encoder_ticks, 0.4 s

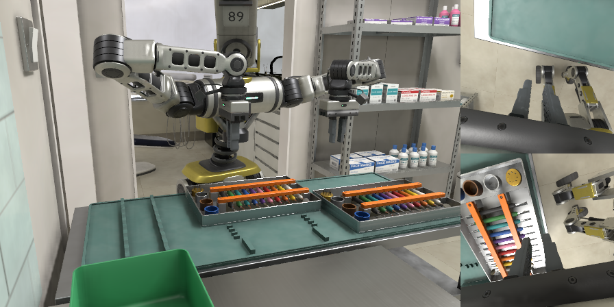R joints 131 51 -108 133 -61 85 -1, 292 -165 137, 0 0 -100, -98 21 0, 19. L joints 117 58 -98 130 -70 92 -121, 316 197 118, 0 0 -100, -21 -98 0, 19. Torso joints 389. Base. Camera 1096 -644 370, -83 49 -27, 50 86 0
3542,2624,822,3556,1352,3011,2035,19,3375,2706,931,3529,1252,3096,675,19,389,0,0,2048

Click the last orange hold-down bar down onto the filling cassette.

done
